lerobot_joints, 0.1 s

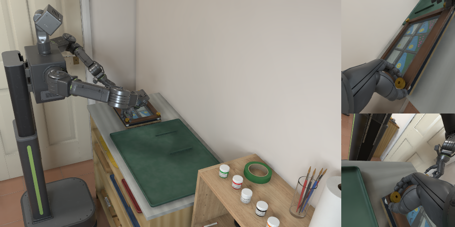R joints 86 45 -113 93 127 -58 -90, 440 -149 897, 0 -1 -100, -50 87 -1, 31, tips 13 17 104, 20 60 105, 5 61 105, -8 34 55, -18 33 50. L joints 77 59 -108 126 32 -52 67, 440 160 896, -2 1 -100, -93 38 2, 30, tips 13 -18 104, 20 -61 105, 6 -61 105, -8 -34 55, -18 -33 50. Torso joints 768. Base. Camera -142 -1773 2000, 40 75 -52, 90 -44 6
{"right_j1.pos": 86.3, "right_j2.pos": 45.0, "right_j3.pos": -112.9, "right_j4.pos": 93.3, "right_j5.pos": 126.7, "right_j6.pos": -58.1, "right_j7.pos": -90.4, "right_grip.pos": 38, "right_thumb_x.pos": 12.8, "right_thumb_y.pos": 17.3, "right_thumb_z.pos": 104.5, "right_index_x.pos": 20.2, "right_index_y.pos": 60.3, "right_index_z.pos": 105.4, "right_middle_x.pos": 5.3, "right_middle_y.pos": 61.2, "right_middle_z.pos": 105.5, "right_ring_x.pos": -8.3, "right_ring_y.pos": 33.6, "right_ring_z.pos": 55.4, "right_little_x.pos": -18.1, "right_little_y.pos": 32.9, "right_little_z.pos": 50.3, "left_j1.pos": 77.3, "left_j2.pos": 58.6, "left_j3.pos": -107.7, "left_j4.pos": 126.0, "left_j5.pos": 32.3, "left_j6.pos": -52.2, "left_j7.pos": 67.1, "left_grip.pos": 38, "left_thumb_x.pos": 12.6, "left_thumb_y.pos": -17.7, "left_thumb_z.pos": 104.4, "left_index_x.pos": 19.9, "left_index_y.pos": -60.5, "left_index_z.pos": 105.1, "left_middle_x.pos": 5.6, "left_middle_y.pos": -60.8, "left_middle_z.pos": 105.0, "left_ring_x.pos": -8.2, "left_ring_y.pos": -34.2, "left_ring_z.pos": 55.5, "left_little_x.pos": -18.1, "left_little_y.pos": -32.6, "left_little_z.pos": 50.3, "t1.pos": 767.6, "forward.pos": 0.0, "left.pos": 0.0, "turn_left.pos": 0.0}

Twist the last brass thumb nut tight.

{"right_j1.pos": 86.2, "right_j2.pos": 35.6, "right_j3.pos": -113.1, "right_j4.pos": 84.0, "right_j5.pos": 127.1, "right_j6.pos": -76.0, "right_j7.pos": -113.9, "right_grip.pos": 38, "right_thumb_x.pos": 12.9, "right_thumb_y.pos": 16.9, "right_thumb_z.pos": 104.5, "right_index_x.pos": 20.2, "right_index_y.pos": 59.9, "right_index_z.pos": 105.4, "right_middle_x.pos": 5.3, "right_middle_y.pos": 61.2, "right_middle_z.pos": 105.5, "right_ring_x.pos": -8.4, "right_ring_y.pos": 33.6, "right_ring_z.pos": 55.5, "right_little_x.pos": -17.8, "right_little_y.pos": 32.8, "right_little_z.pos": 49.8, "left_j1.pos": 72.6, "left_j2.pos": 50.9, "left_j3.pos": -103.5, "left_j4.pos": 127.6, "left_j5.pos": 26.5, "left_j6.pos": -78.6, "left_j7.pos": 98.1, "left_grip.pos": 37, "left_thumb_x.pos": 12.7, "left_thumb_y.pos": -17.8, "left_thumb_z.pos": 104.5, "left_index_x.pos": 19.9, "left_index_y.pos": -59.8, "left_index_z.pos": 105.0, "left_middle_x.pos": 5.6, "left_middle_y.pos": -60.5, "left_middle_z.pos": 105.1, "left_ring_x.pos": -8.2, "left_ring_y.pos": -34.2, "left_ring_z.pos": 55.1, "left_little_x.pos": -17.8, "left_little_y.pos": -32.8, "left_little_z.pos": 49.5, "t1.pos": 768.7, "forward.pos": 0.0, "left.pos": -0.1, "turn_left.pos": 0.0}
